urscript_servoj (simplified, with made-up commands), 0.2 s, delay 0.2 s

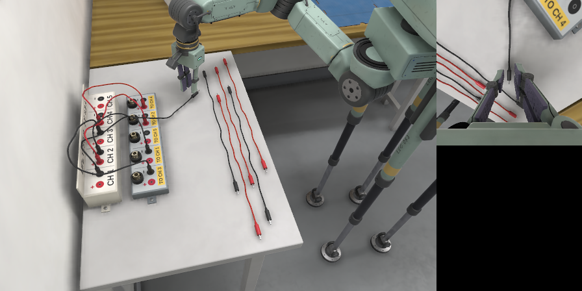R joints 66 106 -79 95 -73 97 -16, 724 -134 58, 3 3 -100, 74 -67 0, 20. Torso joints 570. Base. Camera 728 667 772, -7 -61 -79, -99 12 0
servoj([1.1457, 1.8430, -1.3753, 1.6510, -1.2659, 1.6981, -0.2741])
rq_move(213)
set_torso([0.570])
set_base([0.000, 0.000, 0.0000])

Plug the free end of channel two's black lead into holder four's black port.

servoj([1.1403, 1.8398, -1.4014, 1.6574, -1.2805, 1.7098, -0.2884])
set_base([0.000, 0.000, 0.0004])
